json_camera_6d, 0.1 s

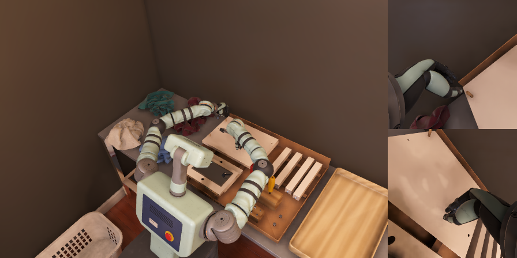R 249 101 1695, -8 84 53, 65 -36 67, 4, tips 13 29 105, 18 45 106, 4 46 106. L 192 -96 1868, 37 53 77, -57 78 -26, 20, tips 13 -23 105, 17 -56 105, 3 -56 105. Base. Camera 1373, -9 -72 -69
{"right": {"position": [0.249, 0.101, 1.695], "rotation": [-0.756, -0.396, 0.522, 0.651, -0.361, 0.668], "gripper": 0.004, "thumb": [0.013, 0.029, 0.105], "index": [0.018, 0.045, 0.106], "middle": [0.004, 0.046, 0.106]}, "left": {"position": [0.192, -0.096, 1.868], "rotation": [0.734, 0.341, -0.587, -0.570, 0.780, -0.260], "gripper": 0.020, "thumb": [0.013, -0.023, 0.105], "index": [0.017, -0.056, 0.105], "middle": [0.003, -0.056, 0.105]}, "base": [0.000, 0.000, 0.000]}

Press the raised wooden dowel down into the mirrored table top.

{"right": {"position": [0.252, 0.110, 1.703], "rotation": [-0.755, -0.401, 0.520, 0.652, -0.364, 0.665], "gripper": 0.000, "thumb": [0.012, 0.034, 0.105], "index": [0.018, 0.042, 0.106], "middle": [0.004, 0.042, 0.105]}, "left": {"position": [0.192, -0.096, 1.868], "rotation": [0.734, 0.341, -0.587, -0.570, 0.779, -0.260], "gripper": 0.020, "thumb": [0.013, -0.023, 0.104], "index": [0.017, -0.056, 0.105], "middle": [0.003, -0.056, 0.105]}, "base": [0.000, 0.000, 0.000]}
